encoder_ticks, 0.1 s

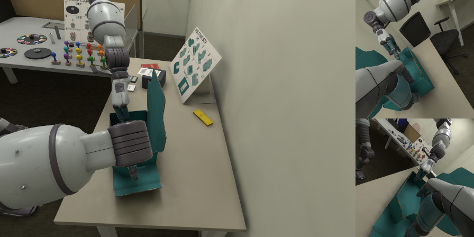R joints 74 37 -41 70 94 -87 -88, 789 -255 850, 11 9 -99, -23 97 7, 84, tips 22 -14 151, 22 126 154, 8 55 93. L joints 112 31 -119 94 92 -19 -19, 714 -22 793, 13 -4 -99, -24 97 -7, 0, tips 22 -45 151, 24 -74 153, 9 -56 78. Torso joints 463. Base. Camera 871 -649 1384, 9 74 -67, 99 -2 11
2895,2472,1580,2844,3115,1055,1050,84,22,-14,151,22,126,154,8,55,93,3327,2404,691,3123,3093,1836,1836,0,22,-45,151,24,-74,153,9,-56,78,463,0,0,2048

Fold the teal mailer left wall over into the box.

2900,2469,1578,2837,3114,1052,1049,84,22,-14,151,22,129,153,9,54,94,3331,2385,667,3110,3071,1848,1876,0,24,-63,145,27,-55,146,9,-55,79,462,0,0,2048
